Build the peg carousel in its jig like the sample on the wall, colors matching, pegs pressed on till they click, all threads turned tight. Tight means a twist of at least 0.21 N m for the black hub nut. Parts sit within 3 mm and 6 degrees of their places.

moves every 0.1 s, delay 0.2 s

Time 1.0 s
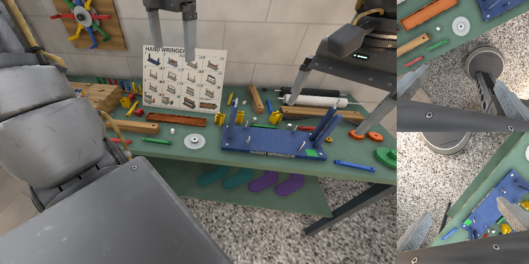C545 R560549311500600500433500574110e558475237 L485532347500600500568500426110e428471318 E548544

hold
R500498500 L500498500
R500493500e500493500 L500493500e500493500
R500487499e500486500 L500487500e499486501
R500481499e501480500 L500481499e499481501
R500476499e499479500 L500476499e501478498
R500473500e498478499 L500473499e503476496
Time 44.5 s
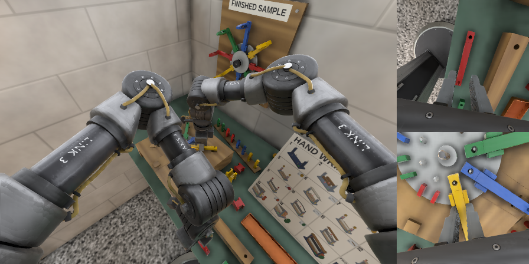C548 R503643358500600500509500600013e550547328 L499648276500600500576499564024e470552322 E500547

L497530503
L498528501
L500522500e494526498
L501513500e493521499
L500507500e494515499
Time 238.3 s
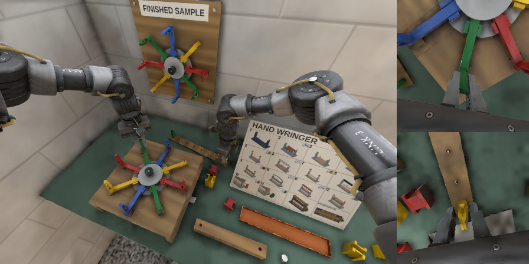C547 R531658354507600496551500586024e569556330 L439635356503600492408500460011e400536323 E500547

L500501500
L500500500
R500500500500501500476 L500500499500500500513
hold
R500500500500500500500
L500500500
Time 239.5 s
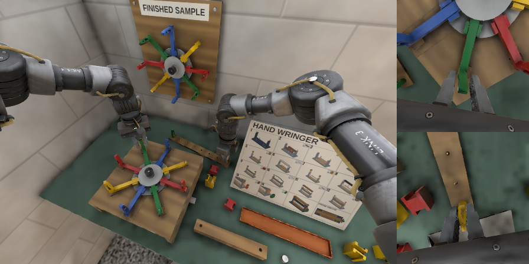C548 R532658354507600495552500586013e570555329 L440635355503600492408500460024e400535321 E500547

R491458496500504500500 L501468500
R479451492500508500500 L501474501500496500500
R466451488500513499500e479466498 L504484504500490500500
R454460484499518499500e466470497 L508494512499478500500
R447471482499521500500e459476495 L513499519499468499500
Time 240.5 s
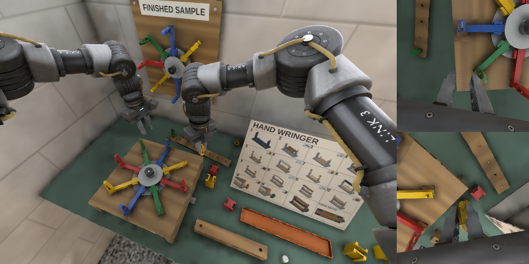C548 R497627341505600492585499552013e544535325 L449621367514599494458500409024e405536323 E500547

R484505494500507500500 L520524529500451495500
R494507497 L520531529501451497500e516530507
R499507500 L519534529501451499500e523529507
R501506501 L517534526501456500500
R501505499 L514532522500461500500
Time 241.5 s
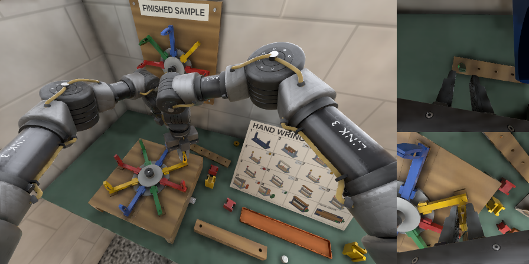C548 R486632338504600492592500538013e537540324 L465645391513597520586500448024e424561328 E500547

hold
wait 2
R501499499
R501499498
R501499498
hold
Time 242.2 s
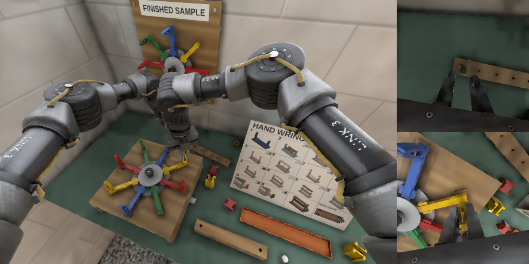C548 R486631337504600492592500538013e537540324 L465645391512597521586500448024e424561328 E500547

hold
hold
R499501501
R498501503500499500500
R498503503
R499505501500499500500
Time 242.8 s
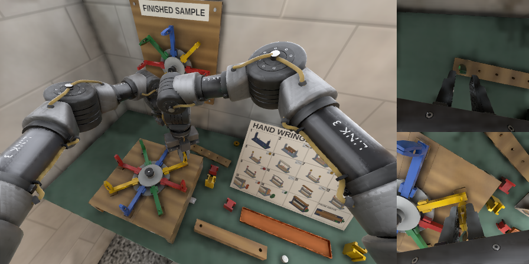C548 R486632337504600492592500538013e537540324 L465645391512597521586500448024e424561328 E500547

R500506500
R500505500
R500505500
R500507500
R500508500
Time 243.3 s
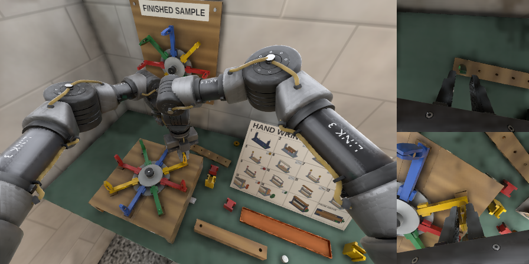C548 R485634338504600492592500540013e536541324 L465645391512597521586500448024e424561328 E500547

R500510500
R500511500
R500513500 L500501501
R500514500
R500514500
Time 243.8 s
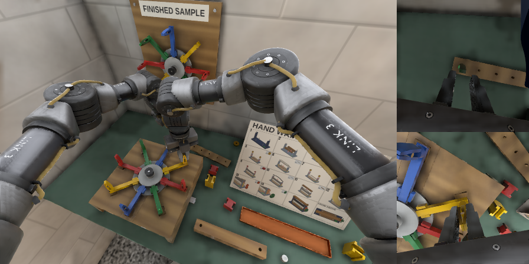C548 R485635339504600492592500540013e535543325 L465645391512597521586500448024e424561329 E500547

hold
hold
R500501501
hold
hold
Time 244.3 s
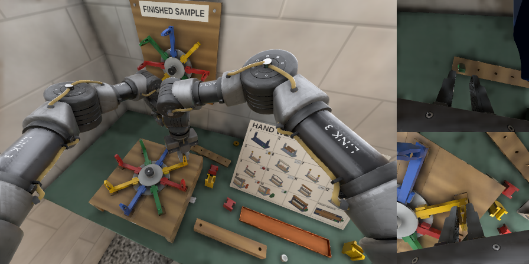C547 R485635339504600492592500540013e536543325 L465645392512597521586500448024e424561329 E500547

hold
hold
hold
R500502499 L501501502
L502502504500499500500
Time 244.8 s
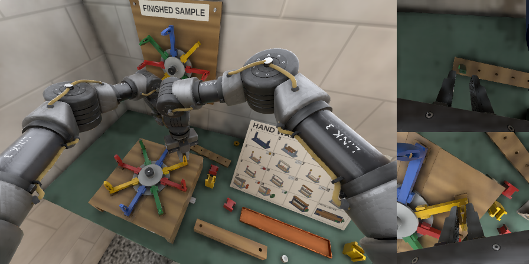C548 R485635339504600492592500540013e536543324 L465645391512597521586500448024e424561328 E500547

L503507504
L502513503500499500500
L501520502
L500523501
L500522500
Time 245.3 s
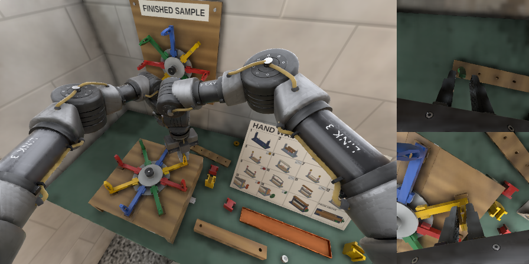C548 R485635338504600492592500540013e536543324 L466649393512597521586500450024e428565328 E500547

L500517500
L500511500
L500506500
hold
hold
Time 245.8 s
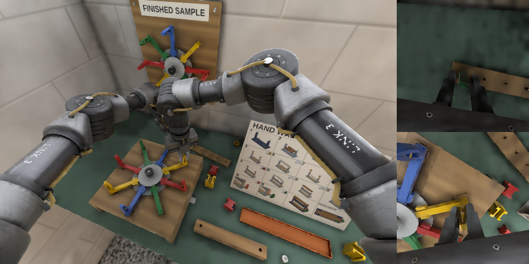C548 R485635338504600492592500540013e536543324 L466658393512597521586500450024e431570327 E500547

hold
R500500500
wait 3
R500500500500500500511 L500500500500500500476
hold
hold
L500500500
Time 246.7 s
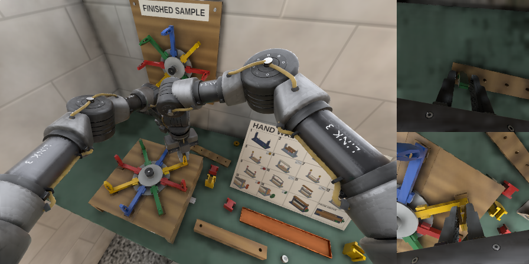C548 R485635338504600492592500540017e536543324 L466658393512597521586500450012e431570327 E500547

hold
R500495499
R501489498
R502477494 L500494500
R504467491e509470498 L500485499
R506469493500503500500e510469497 L499470495
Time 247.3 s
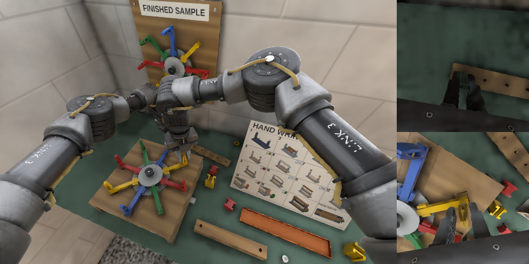C548 R486632338504600492592500540024e537539324 L466658393512597521586500450011e431569327 E500547

R509478498500507500540e512479499 L498456488
R518488503500516500540e521487502 L498448478
R529496507500527500540e534494506 L500445469
R541500509502538500540e548501508 L503447462e468465495
R550500509506544500540e556503507 L504449457e474455493
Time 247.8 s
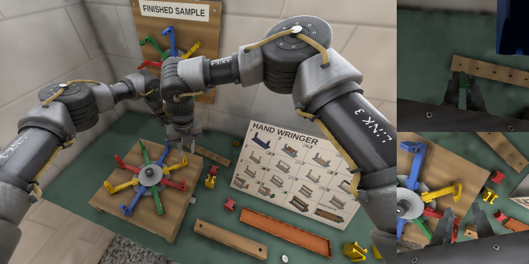C548 R492620337502600492597500523045e548529325 L465638386512597522586501450011e416556327 E500547

R551500507506544499540e551495502 L504461452e478456491
R544499504504539499529e540493498 L503474449e482465491
R532499503502529499500e529496498 L501487447499503500500e483479491
R518500502501517499500 L500496448499508500500e485482492
R508500502500508499500 L501501450498523500500e485487492
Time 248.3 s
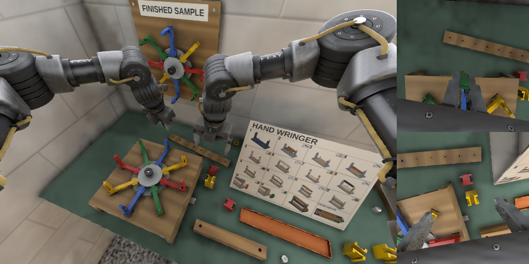C548 R515620341499600499587500451110e571527326 L467617362512597522586501449011e403537323 E500547

L503502449498539500500e481493491
L503501450499548500500e480498491
L503500450499552500500
L503502451499553500500
L503504451499554500500
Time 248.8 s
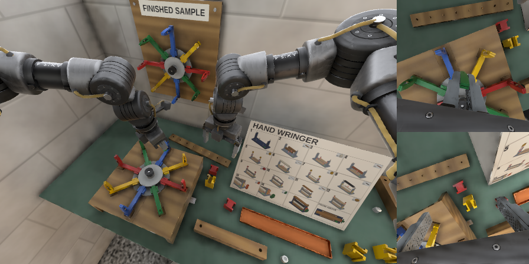C548 R519620341500600500581500442110e573527326 L468617335522597511543501410011e394533318 E500547

L502506452499554500500e502501501
L501508452499553500500e509500504
L500510452499552500500
R500500499 L500511452499552500500
L499512455500545500500
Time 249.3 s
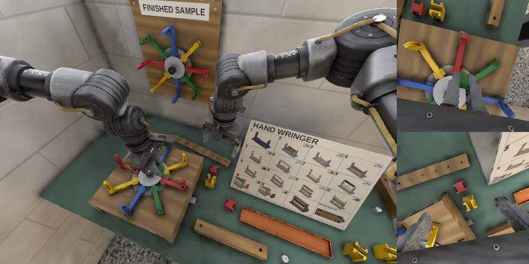C548 R519620341500600500582500442110e573527325 L469619310521597488448501415011e397534319 E500547

L499512458500534500500
L500512468500520500500
L500512480500508500500
L500512491
L500511497
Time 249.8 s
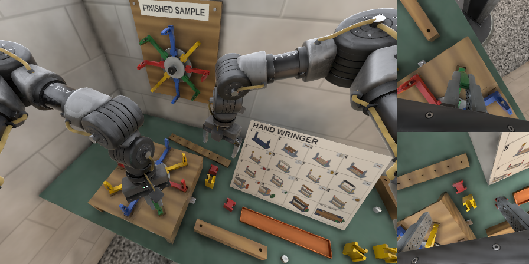C548 R519620341500600500582500442110e573527326 L468626289510597478408501462011e408540325 E500547

L500508500e502505501
L500505501e502502500
L500502500e500501500
Le500500500
L500500500
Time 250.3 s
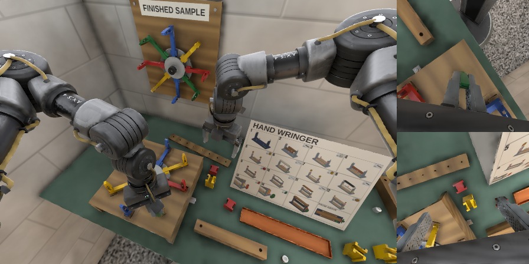C548 R519620341500600500582500442110e573528326 L468631288510597478408500462011e409543325 E500547

hold
hold
L500500502
L500501504
L499501505500499500500
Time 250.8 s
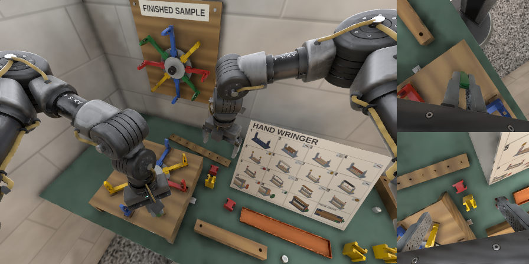C548 R519620341500600500582500442110e573528326 L468631288510597478408501462011e409543325 E500547

L499501506
L499501506500499500500
L499501505
L499501505500499500500
L500502504
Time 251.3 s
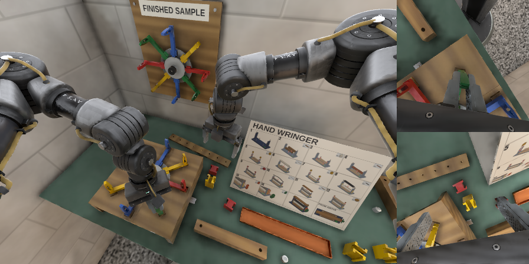C548 R519620341500600500582500442110e573528326 L468632291510597478408500460011e407544325 E500547

L500504501
L500506500
L500506500
L500506500
L500506500
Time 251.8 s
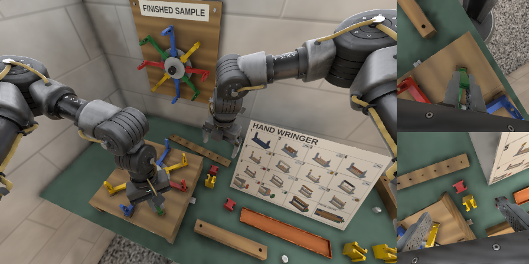C548 R519620341500600500582500442110e573528326 L468634292510597478408500460011e406546325 E500547

L500508500
L500509500
L500511500
R500500501 L500510500
L500512500
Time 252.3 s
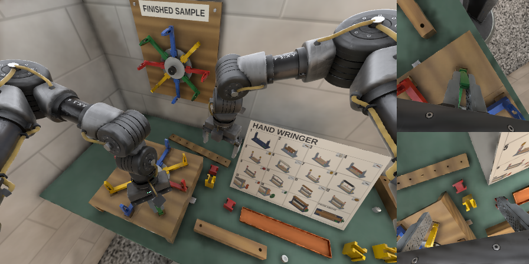C548 R519620341500600500582500442110e573528326 L468635292510597478408500460011e406547325 E500547

L500514500
L500500501500500500500
hold
hold
hold
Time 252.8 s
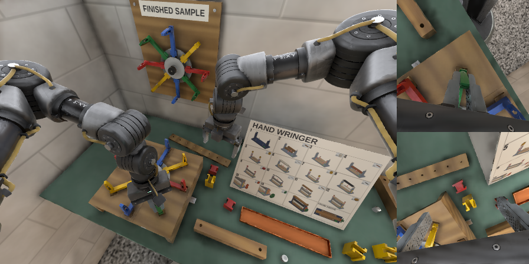C548 R519620341500600500582500442110e573528326 L468635292510597477408500460011e406547325 E500547

hold
hold
L500501500500500500513
hold
hold
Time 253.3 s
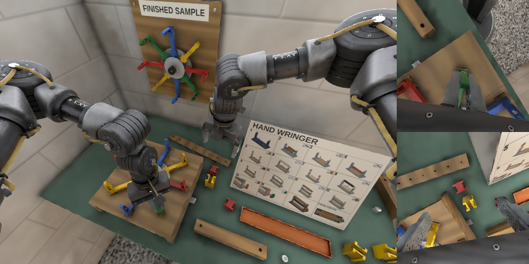C548 R519620341500600500582500442110e573528326 L468635292510597478408500460011e406547325 E500547

L500500499
L500498499
L500490500
L500481500
L500470500
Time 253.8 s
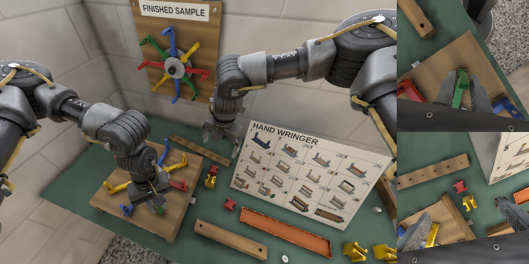C548 R519620341500600500582500442110e573528326 L468634292510597478408500460024e406546325 E500547

L504465499500499500500
L515473496500496500500
L528486492501492501540
L543495490506488504540e564484511
L554499490511485507540e594479507
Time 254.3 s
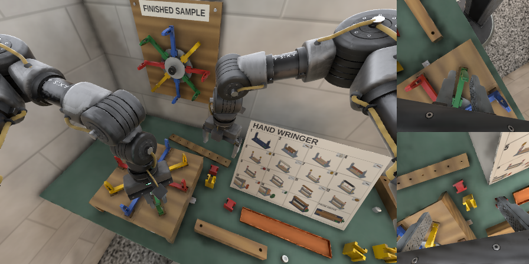C548 R519620341500600500582500442110e574528326 L474620290511597479411500454024e412534325 E500547

L557500489513485509540e607477496
L551500489512486509540
L536500491508489505540
L520500494503493501528
L506500498
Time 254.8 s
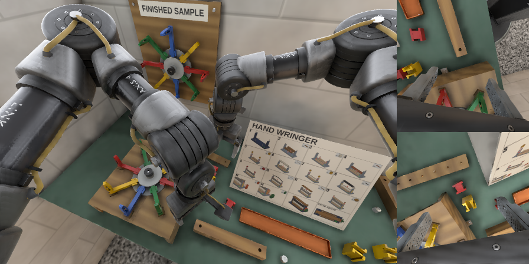C548 R519620341500600500582500442110e572528326 L499620285500600500425500434096e457525322 E500547

hold
L500500500
hold
hold
hold
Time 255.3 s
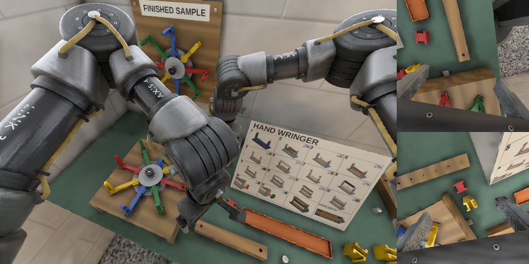C548 R519621341500600500582500442110e573528325 L502620284500600500427500432109e461525321 E500547

hold
hold
hold
hold
hold
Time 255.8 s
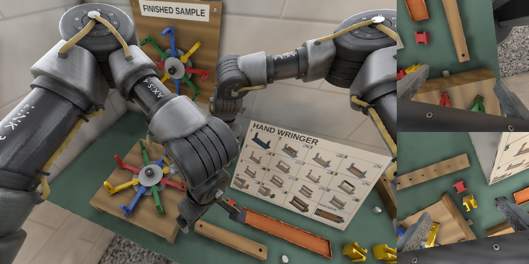C548 R519621341500600500582500442110e573528326 L502620284501600500427501432109e461525321 E500547

hold
hold
hold
hold
hold
